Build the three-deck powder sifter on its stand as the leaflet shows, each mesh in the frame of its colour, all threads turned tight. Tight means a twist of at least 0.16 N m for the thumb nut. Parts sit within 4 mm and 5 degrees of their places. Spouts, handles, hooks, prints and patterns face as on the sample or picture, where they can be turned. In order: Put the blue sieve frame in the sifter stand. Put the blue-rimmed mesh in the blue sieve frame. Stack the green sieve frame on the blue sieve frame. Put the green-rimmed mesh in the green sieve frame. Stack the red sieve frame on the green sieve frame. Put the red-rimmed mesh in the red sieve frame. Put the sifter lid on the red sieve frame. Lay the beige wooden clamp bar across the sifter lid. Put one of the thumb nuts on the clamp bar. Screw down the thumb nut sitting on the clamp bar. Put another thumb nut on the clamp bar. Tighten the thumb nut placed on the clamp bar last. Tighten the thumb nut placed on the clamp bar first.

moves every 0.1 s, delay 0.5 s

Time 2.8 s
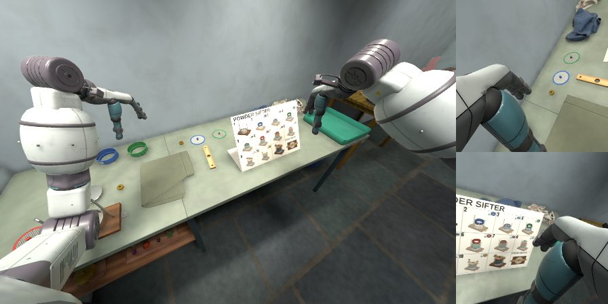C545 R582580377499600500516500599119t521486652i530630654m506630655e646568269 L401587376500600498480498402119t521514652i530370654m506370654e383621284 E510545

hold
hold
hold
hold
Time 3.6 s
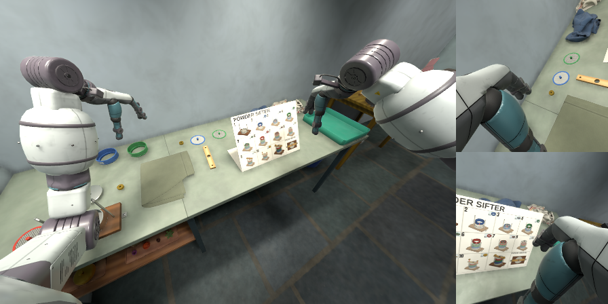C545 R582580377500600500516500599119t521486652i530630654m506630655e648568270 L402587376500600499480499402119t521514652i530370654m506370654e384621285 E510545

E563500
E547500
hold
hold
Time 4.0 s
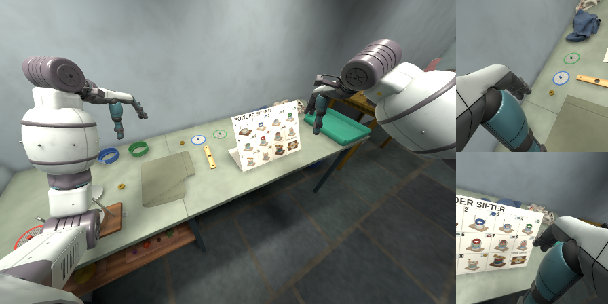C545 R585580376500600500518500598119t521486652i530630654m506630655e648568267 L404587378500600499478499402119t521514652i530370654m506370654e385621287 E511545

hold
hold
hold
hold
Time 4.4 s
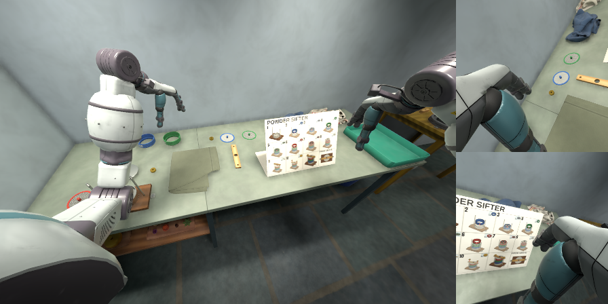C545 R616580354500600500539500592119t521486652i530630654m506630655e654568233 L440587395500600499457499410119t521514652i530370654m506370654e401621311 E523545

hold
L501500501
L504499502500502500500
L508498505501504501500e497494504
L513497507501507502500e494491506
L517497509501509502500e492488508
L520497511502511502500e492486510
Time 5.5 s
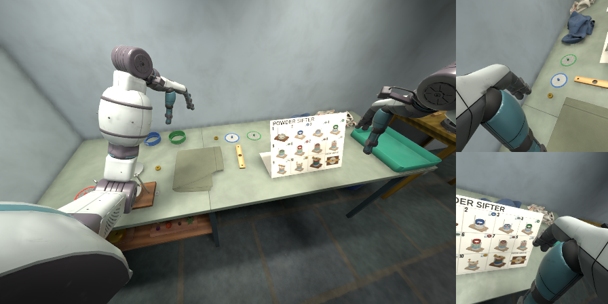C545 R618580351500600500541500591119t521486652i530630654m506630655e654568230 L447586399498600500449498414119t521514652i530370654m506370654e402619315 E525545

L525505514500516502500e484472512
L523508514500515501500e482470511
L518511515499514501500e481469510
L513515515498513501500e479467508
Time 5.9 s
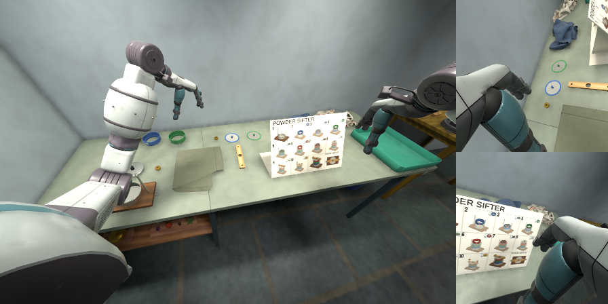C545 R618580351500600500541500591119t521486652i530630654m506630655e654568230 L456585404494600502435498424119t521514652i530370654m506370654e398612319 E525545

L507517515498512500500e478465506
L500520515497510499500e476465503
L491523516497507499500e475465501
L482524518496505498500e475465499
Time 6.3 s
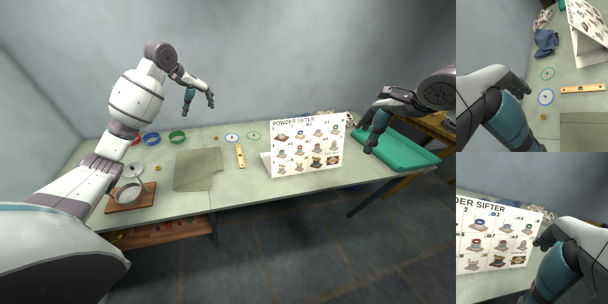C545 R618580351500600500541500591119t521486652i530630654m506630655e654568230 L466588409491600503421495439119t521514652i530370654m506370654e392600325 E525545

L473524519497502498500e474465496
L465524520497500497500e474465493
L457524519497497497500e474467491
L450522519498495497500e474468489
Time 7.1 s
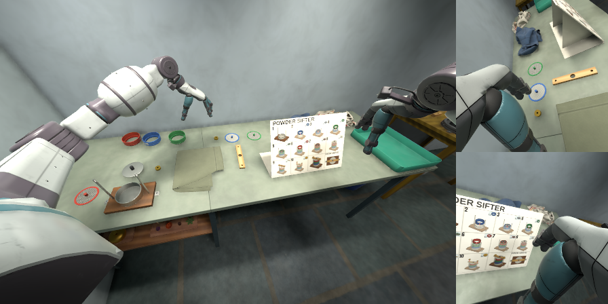C545 R618580351500600500541500591119t521486652i530630654m506630655e654568230 L456605423491600496411490455119t521514652i530370654m506370654e375572327 E525545

L433514512502489498500e480480483
L434512509502489499500e482483483
L437510506503490499500e483486483
L441507505503490499500e485487484
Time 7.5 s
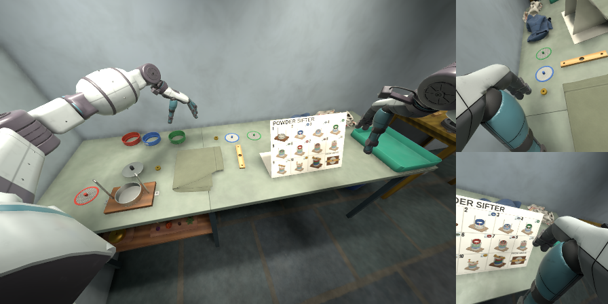C545 R618579351500600501541500591119t521486652i530630654m506630655e654568230 L433613429496600493416493447119t521514652i530370654m506370654e365560322 E525545

L446508503503491500500e487490486
L453507501502492500500e490492489
L462504500502494500500e491493488
L470502500502495500500e493494491
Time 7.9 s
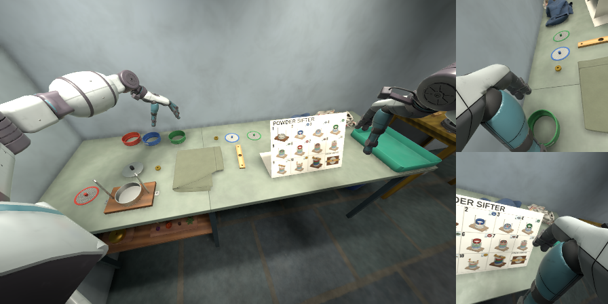C545 R618580351500600500541500591119t521486652i530630654m506630655e654568230 L407618434499600495425496434119t521514652i530370654m506370654e357552316 E525545

L480503499501496501500
L490501500
hold
hold
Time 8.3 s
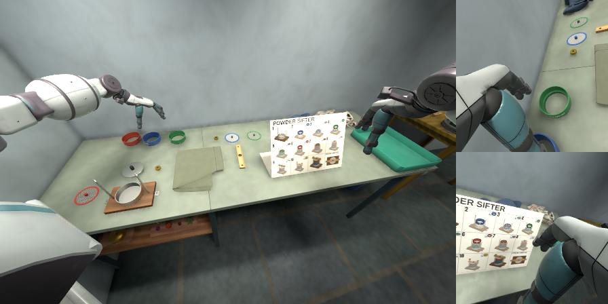C545 R618580351500600500541500591119t521486652i530630654m506630655e654568230 L386621435501600498433499426119t521514652i530370654m506370654e352548310 E525545

hold
hold
L494504503
L487510508
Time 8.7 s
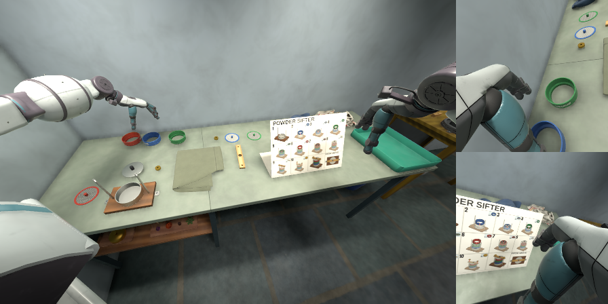C545 R618579351500600501541500591119t521486652i530630654m506630655e654568230 L378622435500600500437500423119t521514652i530370654m506370654e350546307 E525545

L476520515
L472530519
L477541515
L488548508
L496541502
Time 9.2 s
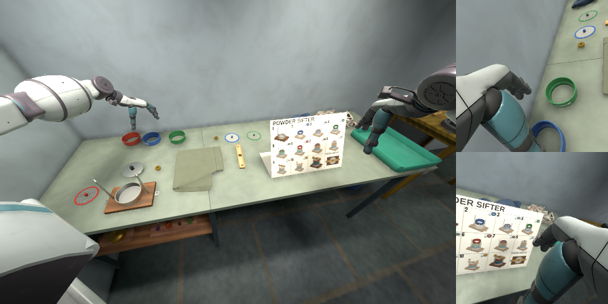C545 R618579351500600501541500591119t521486652i530630654m506630655e654568230 L378622435500600500436500423119t521514652i530370654m506370654e350547308 E525545

L500528500
L500513499
hold
L500500500
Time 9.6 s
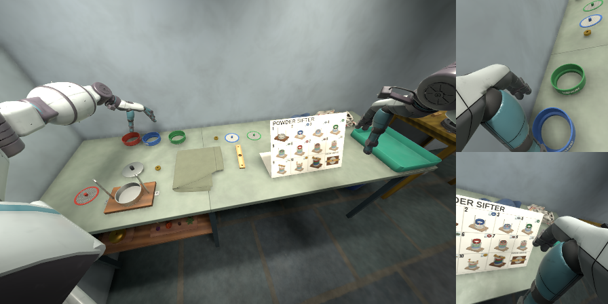C545 R618580351500600500541500591119t521486652i530630654m506630655e654568230 L368633441501600500436500423119t521514652i530370654m506370654e357553315 E525545

hold
hold
hold
L506503500
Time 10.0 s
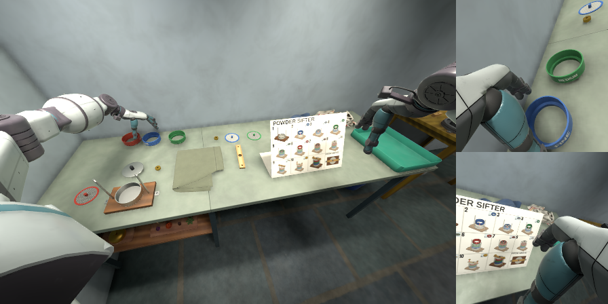C545 R618579351500600501541500591119t521486652i530630654m506630655e654568230 L367646442500600500436500423119t521514652i530370654m506370654e360559318 E525545

L512508501e502499502
L512519501
L506526501
L502525501
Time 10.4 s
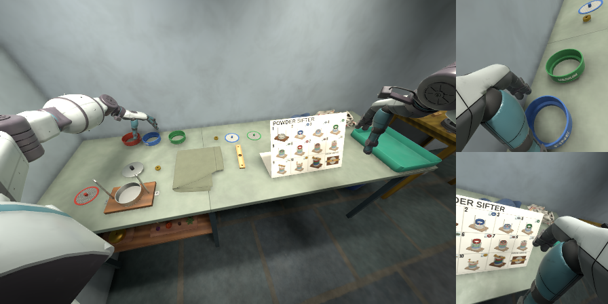C545 R618580351500600500541500591119t521486652i530630654m506630655e654568230 L367646442500600500436500423119t521514652i530370654m506370654e360559318 E525545

L500516501
L499507500
hold
hold
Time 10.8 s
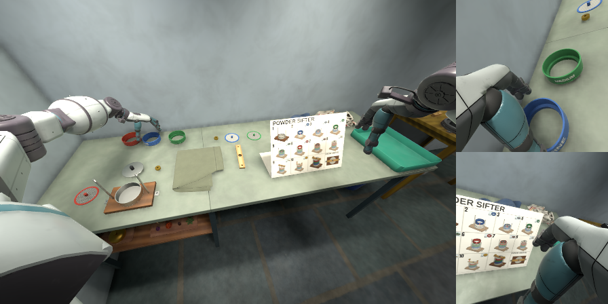C545 R618579351500600500541500591119t521486652i530630654m506630655e654568230 L371650442500600500436500423119t521514652i530370654m506370654e361559319 E525545

hold
hold
Lt500497501i500503501m500503500
Lt500496501i500505501m500505500
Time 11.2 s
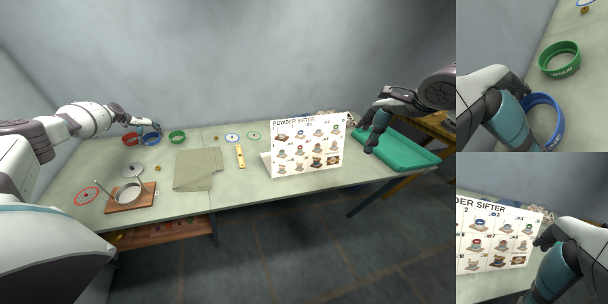C545 R618579351500600500541500591119t521486652i530630654m506630655e654568230 L371656442500600500436500423119t521514652i530370654m506370654e364563320 E525545

Lt500496501m500505500
Lt500496501i500505500m500505500
Lt500494500i500505500m500505500
Lm500505500
Lt500498500i500499500m500505500
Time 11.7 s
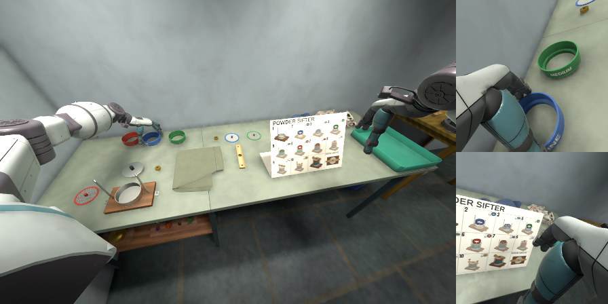C545 R618579351500600500541500591119t521486652i530630654m506630655e654568230 L371656442500600500436500423119t521513652i530371654m506370654e364563320 E525545

Lt500502500i500499500m500505500
Lt500497500i500502500m500501500
Lt500490501i500506501m500501500
Lt500484502i500509501m500502500
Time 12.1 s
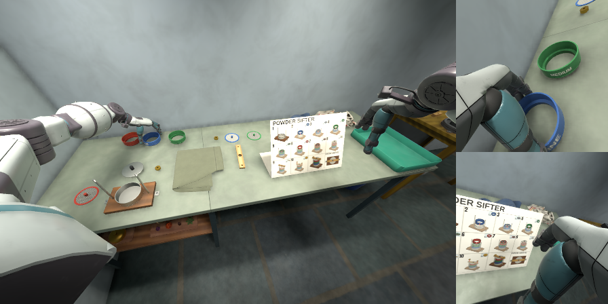C545 R618579351500600500541500591119t521486652i530630654m506630655e654568230 L371656442500600500436500423109t522507653i530378655m506377654e364563320 E525545

Lt500483502i500510501m500505500
L500495500i500510502
L500487500500499500500i500511501m500506500
L500474496500498500500
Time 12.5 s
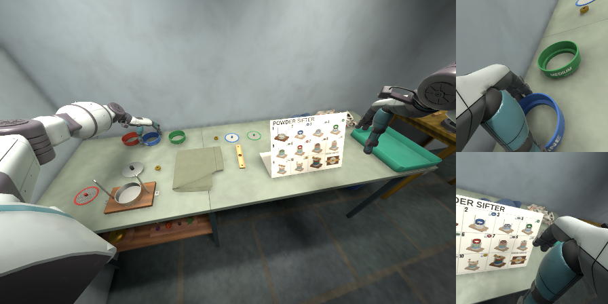C545 R618579351500600500541500591119t521486652i530630654m506630655e654568230 L371656442500600500436500423107t522507653i530378655m506381654e364563320 E525545

L501462490500496500500
L502458478501494500500
L503464463500493500500
L504472451500492499500
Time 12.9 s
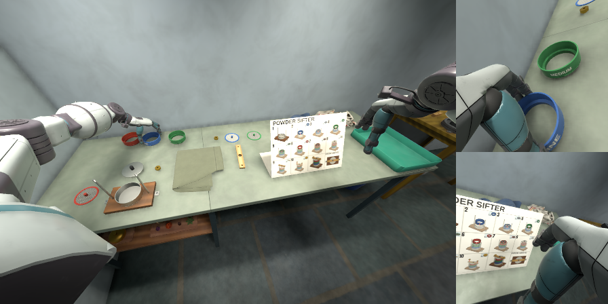C545 R618579351500600500541500591119t521486652i530630654m506630655e654568230 L371656442500600500436500423103t522504653i530380654m506380654e364563320 E525545

L506478447500492499500
L506481445500492499500
L506483444499492499500
L506483444499491499500e478470450
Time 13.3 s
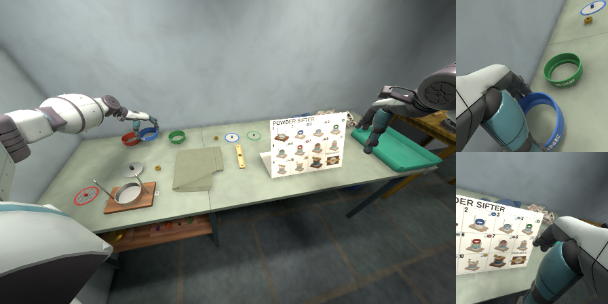C545 R618579351500600500541500591119t521486652i530630654m506630655e654568230 L372643438499600500441500420103t522504653i530380654m506380654e355554312 E525545

L506482445499491499500e482472452
L506482445499492499500e485473452
L505483444499492499500e489470454
L506483445499492499500e492469454
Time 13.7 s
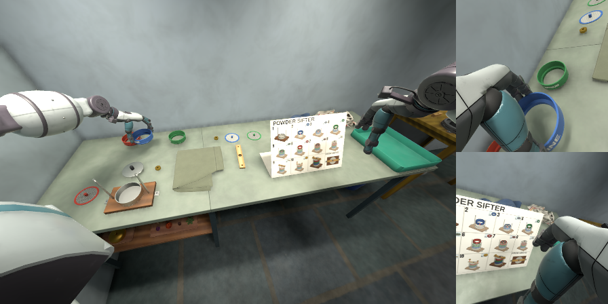C545 R618579351500600500541500591119t521486652i530630654m506630655e654568230 L374633418499600501450500413103t522504653i530380654m506380654e340541292 E525545

L506482445499492500500e495469455
L506482445499492500500e497473454
L505482445499492500500e498476452
L505483445499491499500e500479451
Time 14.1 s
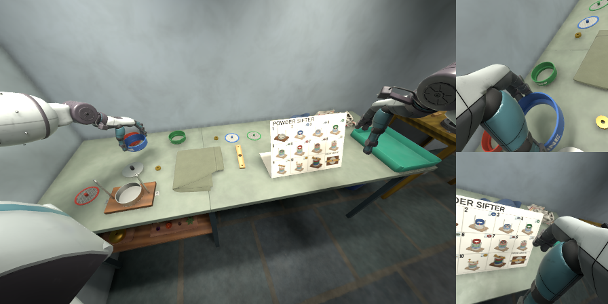C545 R618580351500600500541500591119t521486652i530630654m506630655e654568230 L376626396499600501461501408103t522504653i530380654m506380654e333529273 E525545

L505483445499491499500e502481449
L505484447499492499500e505484450
L505484449499493500500e507486450
L505486458499494500500e507489457
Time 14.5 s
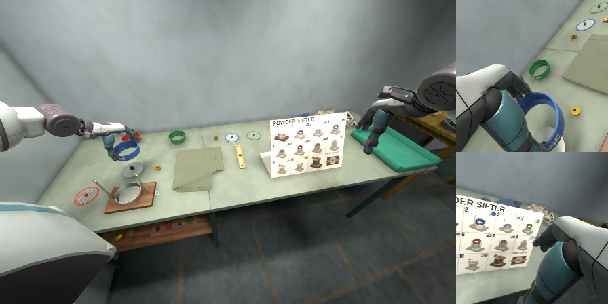C545 R618580351500600500541500591119t521486652i530630654m506630655e654568230 L379619373499600501472501404103t522504653i530380654m506380654e330516253 E525545

L504491469499495500500e506493469
L502496482e504495483
L500499493
hold
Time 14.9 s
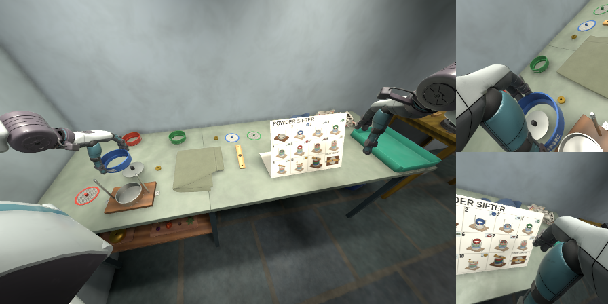C545 R618580351500600500541500591119t521486652i530630654m506630655e654568230 L381612351500600501484501401103t522504653i530380654m506380654e331509232 E525545

hold
hold
L503504500
L506511500
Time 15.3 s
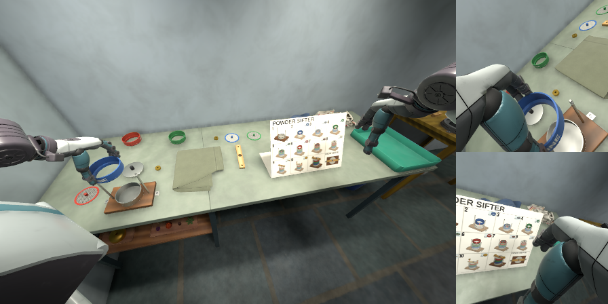C545 R618580351500600501541500591119t521486652i530630654m506630655e654568230 L383607338500600501491501400103t522504653i530380654m506380654e333506218 E525545

L505523501
L502534501
L500543501t501485502i499510502e492529513
L500547500e492533513
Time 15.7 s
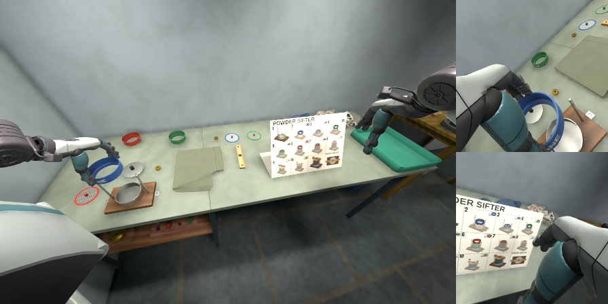C545 R618580351500600500541500591119t521486652i530630654m506630655e654568230 L383608337500600500491500400103t522504653i530380654m506380654e333505218 E525545

L500545500
L500540500
L500530500
L501520500
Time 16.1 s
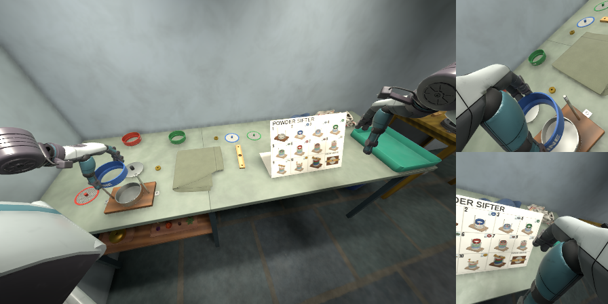C545 R618580351500600500541500591119t521486652i530630654m506630655e654568230 L385616337500600500491500400103t522504653i530380654m506380654e331511222 E525545

L500509500
L500503500500499500500
hold
hold
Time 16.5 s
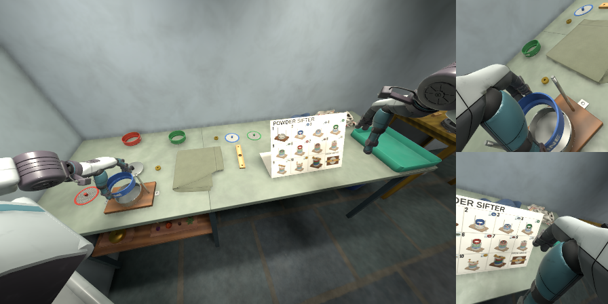C545 R618579351500600501541500591119t521486652i530630654m506630655e654568230 L385634337500600500491500400103t522504653i530380655m506380654e329522227 E525545

hold
L500505501
L501511502500500499500
L501512502
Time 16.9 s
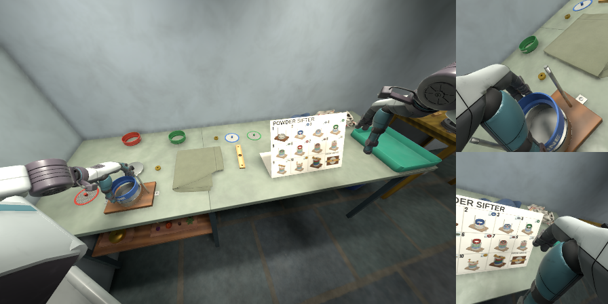C545 R618580351500600500541500591119t521486652i530630654m506630655e654568230 L385639337500600500491500400103t522504653i530380655m506380654e328526229 E525545

L500510501
L500509500
L500507500
L500504500
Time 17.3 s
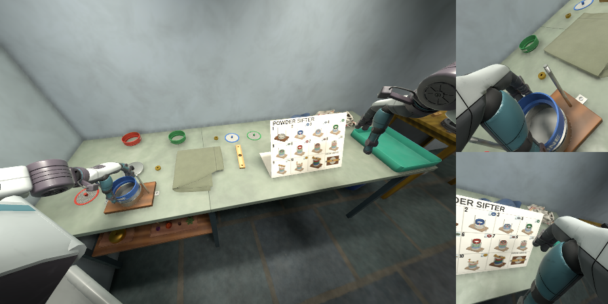C545 R618580351500600500541500591119t521486652i530630654m506630655e654568230 L385641337500600500492500400103t522504653i530380655m506380654e328526229 E525545

hold
hold
L500500500
hold
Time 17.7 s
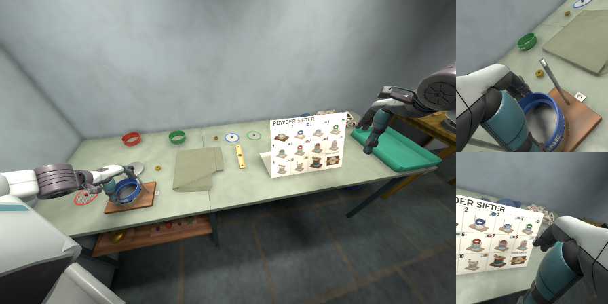C545 R618580351500600500541500591119t521486652i530630654m506630655e654568230 L385645338501600500491500400103t522504653i530380655m506380654e327529231 E525545

Lt500492501i500505501m500503500
L500499500t500501500i500501500m500501500
Li500499500m500499500
hold
Lt500500501i500499500m500498500
Li500499500m500498500
L500497500t500504500i500498501m500495500
L500492500t500508498i500492499m500492500e500496496
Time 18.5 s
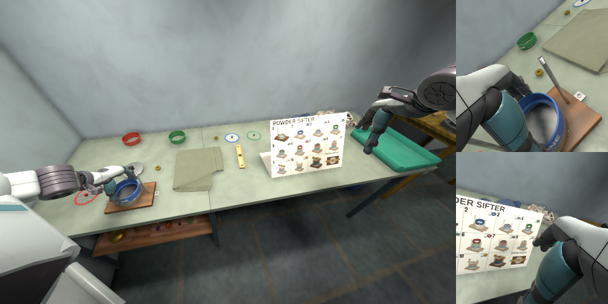C545 R618580351500600500541500591119t521486652i530630654m506630655e654568230 L385645338501600500492500400105t522506653i530379655m506380654e327530231 E525545

L500485500m500493500e501492495
L500480500t500504499i500496499e502488495
L500482499m500498500e502488495
Le501494497
L500497500
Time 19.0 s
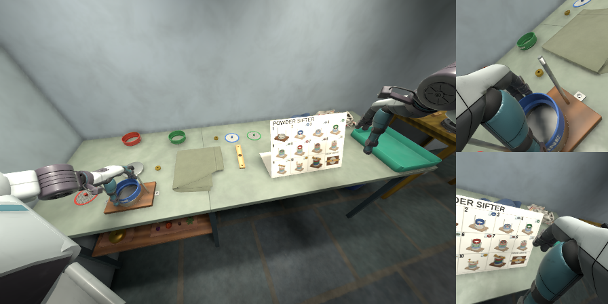C545 R618580351500600500541500591119t521486652i530630654m506630655e654568230 L385645338501600500492500400110t522508654i530376655m506377654e327529231 E525545

hold
hold
L500492500t500498500i500504501m500502500
L500480500t499495501i500508501m500506500
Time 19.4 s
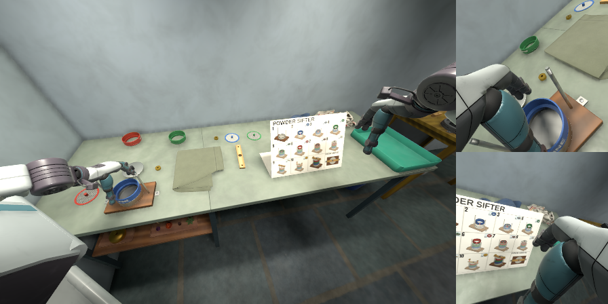C545 R618580351500600500541500591119t521486652i530630654m506630655e654568230 L385638338501600500492500400119t522514652i530370654m506370654e328525229 E525545

L500464500t499492501i500510501m500509500e504477489
L502453501t500491501i500510500m500510500e506471487
L508448508500502500500t500489500i500510500m500511500e506472495
L516451516499504500500t500489500i500511500m500511500e504479507
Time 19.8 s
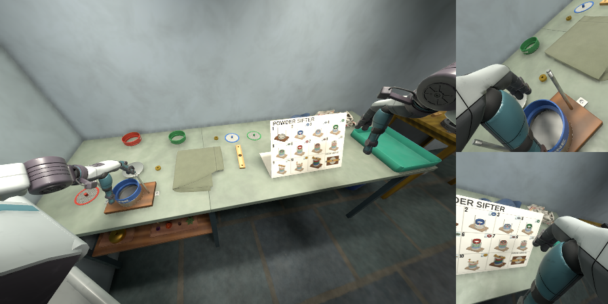C545 R618580351500600500541500591119t521486652i530630654m506630655e654568230 L385638338501600500492500400119t522514652i530370654m506370654e328525229 E525545

L528465528499505500500t500489500i500511500m500511500
L537481537500506500500t500489500i500511500m500511500
L542494543500508500500t500489500i500511500m500511500
L542500544500508499500t500489500i500511500m500511500
